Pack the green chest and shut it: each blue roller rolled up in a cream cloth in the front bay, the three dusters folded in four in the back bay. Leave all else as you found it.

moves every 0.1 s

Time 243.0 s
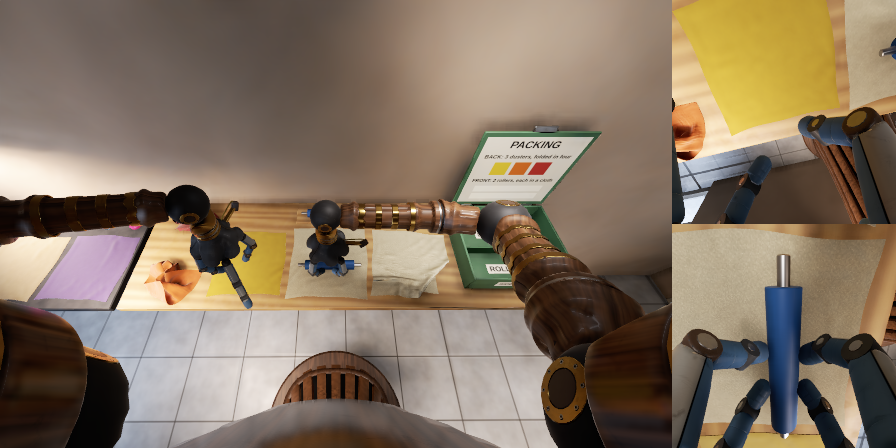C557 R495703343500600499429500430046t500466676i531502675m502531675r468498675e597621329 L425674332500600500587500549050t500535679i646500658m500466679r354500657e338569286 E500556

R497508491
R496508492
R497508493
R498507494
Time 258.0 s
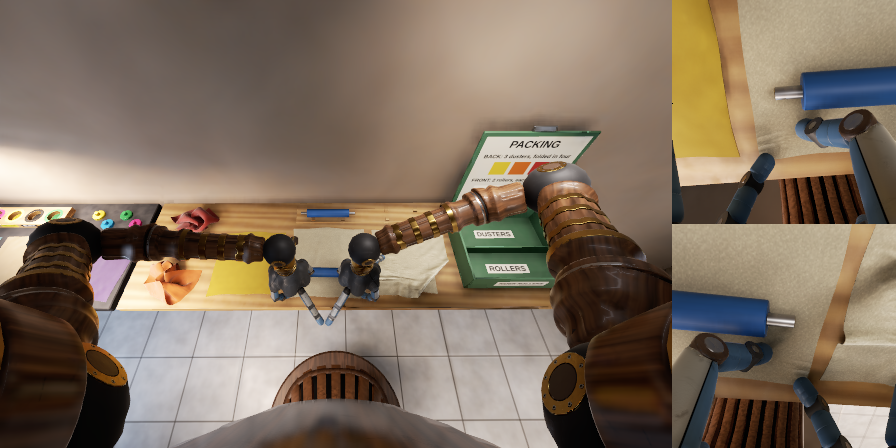C557 R519711325500600499576499435037t500470677i644500659m500527677r355500659e613597335 L466711325500600501577499564036t500529677i644500659m500474676r359500662e367611311 E500556

Rt500508497i492500506m500489495r508500506 Lt500491496i492500506m500511495r507500506
Rt500494503i505500496m500510504r496500496 Lt500507504i505500495m500489506r490500492
Rt500493504i506500495m500513506 Lt500509505i507500494m500486507r490500491
Ri506500495 L501499500r491500492
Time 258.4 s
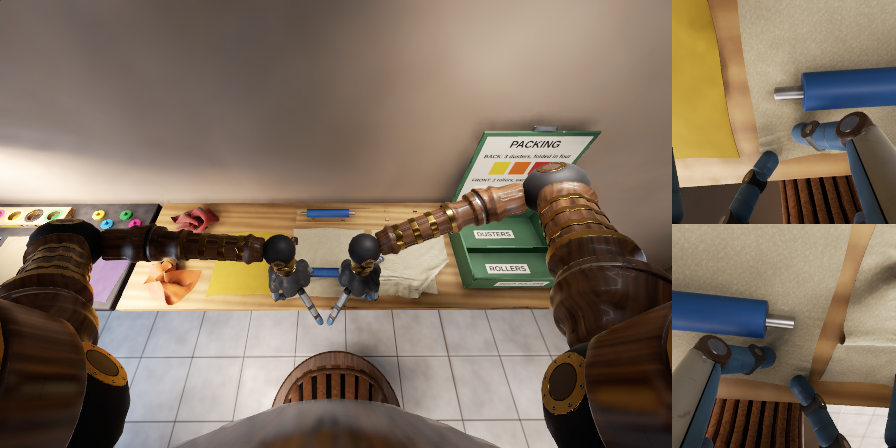C557 R519711324500600499576499435033t500473677i643500660m500526677r357500660e613597334 L466711325501600501577499564032t500526677i643500660m500475677r358500661e367611311 E500556

R500500500m500501501r497500498 Lt500503502m500495502r496500496
R499501500t500502499i498500502m500493497r503500503 Lt500503502m500497502r495500496
R499501500t500508496i495500504m500485493r507500506 L501501500t500500501m500500501r497500497
R499501500t500513494i492500506m500479489r507500506 L501501501t500495498i495500504m500508497r500500499
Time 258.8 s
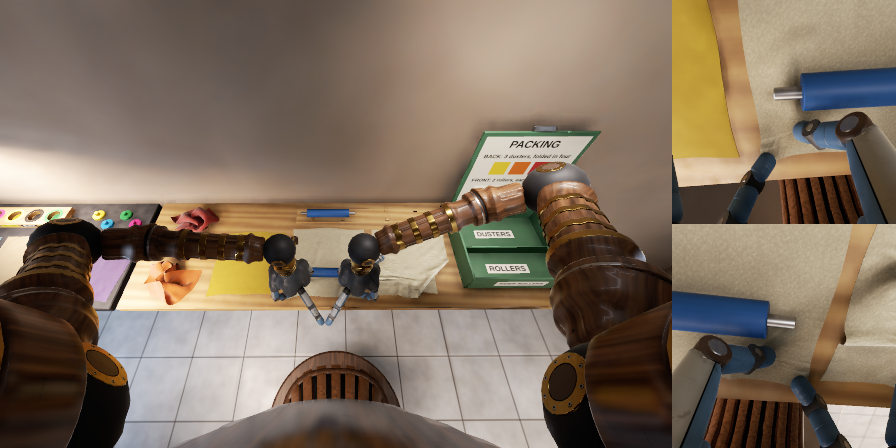C557 R519711325500600499576499435027t500475676i643500660m500522675r357500660e612597335 L466711325501600501577499564034t500527678i646500657m500473678r355500659e367611311 E500556

R499500500t500513493i492500506m500480489r508500506 L502501501t500489495i493500506m500517492r506500505
R499499501i492500506m500487493r508500506 Lt500487493i492500506m500519490r508500506
Rt500488507i508500494m500517510r493500494 L502500500t500489494i492500506m500516491r508500506
R499499500t500490507i508500495m500515510r493500494 Lt500495498i492500506m500507497r508500506
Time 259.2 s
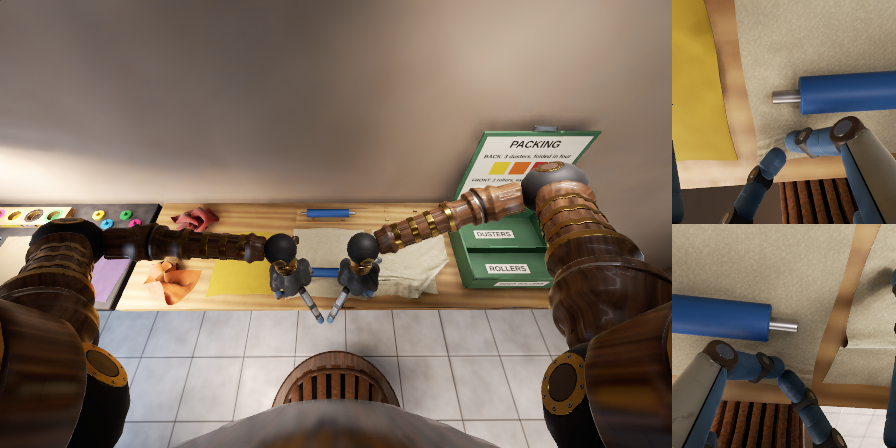C557 R519711325501600499576499435002t500485672i636500665m500507668r364500666e612597335 L467712325500600500577499564002t500513671i638500664m500492668r363500664e368611311 E500556

Rt500489507i510500492m500518511r490500492 L502499500t500512507i508500494m500485509r492500493
R499500500t500497503 L502499500t500509506i506500495m500489508r494500495
R499500501t500499502m500504503 Lt500509506i510500492m500485509r490500492
Rt500499500i504500496r499500499 L501500500
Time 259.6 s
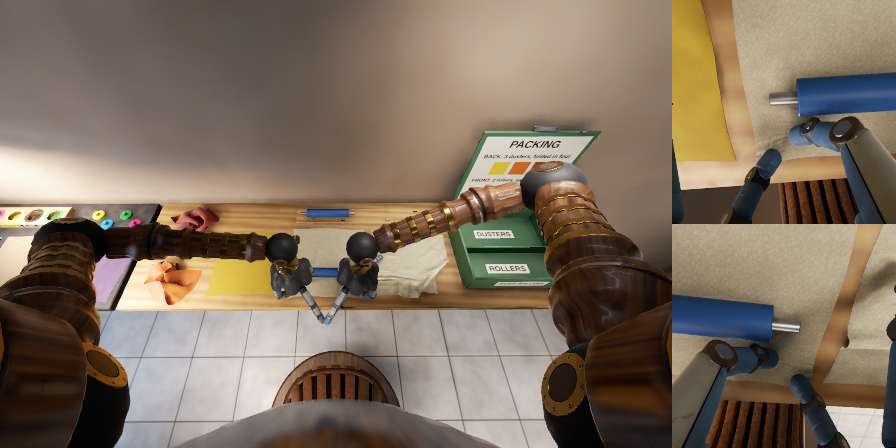C557 R518711325500600499576499435025t500478678i642500661m500523678r354501658e611597335 L467711326500600501577499564020t500521677i642500661m500481676r359500661e368611312 E500556

R499501500t500499500i503500497m500500501r498499498 L502500500m500496503r495500496
R499501501 L502500500t500503501m500497502r495501496
Rt500501500m500497499r501499501 Lm500496502
Rt500505498i501500499m500491496r505498505 Lm500496502
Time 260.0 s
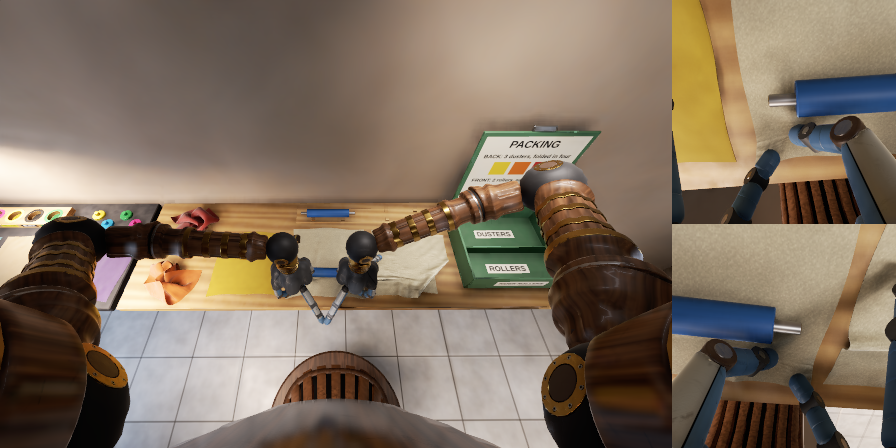C557 R518711326500600499577499436024t500478677i641500662m500522678r353502656e611597335 L468711326500600501577499563023t500522677i646500657m499479677r357499660e369611313 E500556

Rt500509496i497500503m500486493r507498506 Lm501496503r494502495
R500501499t500507497i493500505m500490494r509498508 Lm501497502r495502496
Rt500506498i493500505m500492496r511498509 L502501499t500496498i498500502m501506497r499501499
R500500500t500493504i508500493m500511506r497498497 Lt500490495i494500505m501514492r502500502
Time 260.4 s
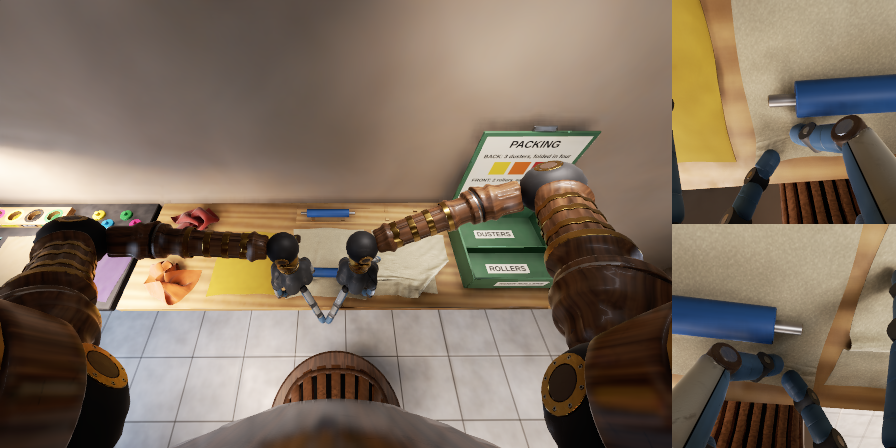C557 R517711326500600499577499436003t500486674i635500667m500509672r361502664e611597335 L468711327500600501577500564022t500522677i646500658m500480677r358500661e369611313 E500556

Rt500492505r495498496 Lt500486493i491500508m500520488r507500506
Rr493497494 Lt500490495i492500507m500515491r508500506
Rt500495503r493498493 Lt500496498i492500506m500507497r508500506
Rt500495503m500504502r494500494 Lt500511507i507500494m500483510r492500493
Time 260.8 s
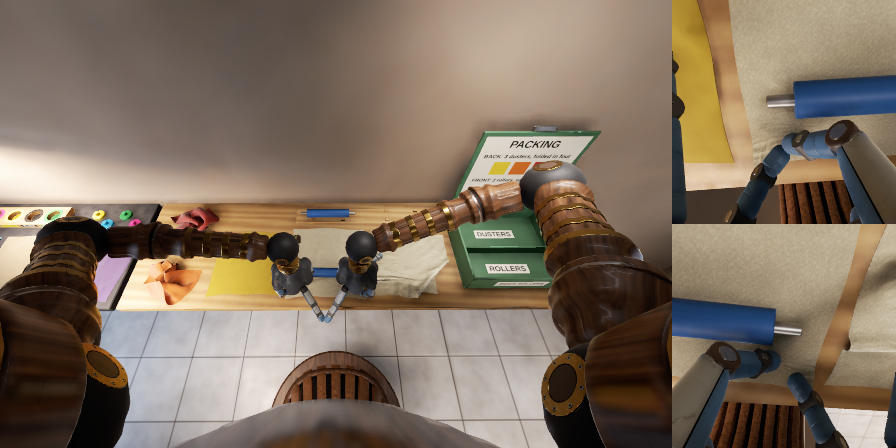C557 R518711326500600499576499435018t500482677i645500658m500520678r358499662e611597335 L468711326500600501577499564000t500511672i636500666m500495669r366500668e369611313 E500556

R500501499t500494503i501500499 Li506500495
Rr497501497 Li509500493m500485508
Rt500494503m500503502r495500496 Lt500505502i505500495
Rt500494502m500503501r495499495 Li504500496m500495502r493501494
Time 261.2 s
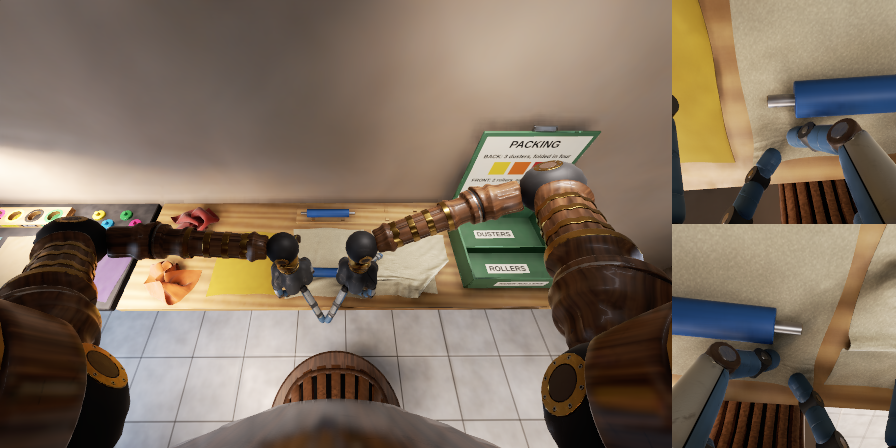C557 R517711326500600499576499436021t500480678i646500658m500521678r359501662e611597335 L468711327500600501577499564017t500518677i643500660m500482677r360499662e369611313 E500556

Rr494498494 Lt500504502i504500496m500495503r492501493
Rt500493502m500504501 Lt500506503i503500497m500494503
R500500499501499500500t500494503m500504502r494497494 L501499499499501500500m500493503r492502493
R500498499501496500500t500494503r493497493 L502497498499504500500t500507503i503500497r491502492
